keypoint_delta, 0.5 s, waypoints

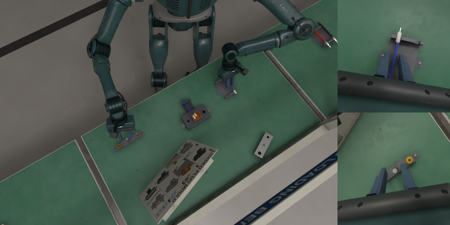R -182 1022 197, 6 90 -42, -99 0 -14, 31. L 323 1093 487, 21 91 -35, -85 0 -53, 20. Base. Camera 1117, 1 96 29, 100 -1 0

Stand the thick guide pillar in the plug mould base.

L500500500517500510484500490 B500500500
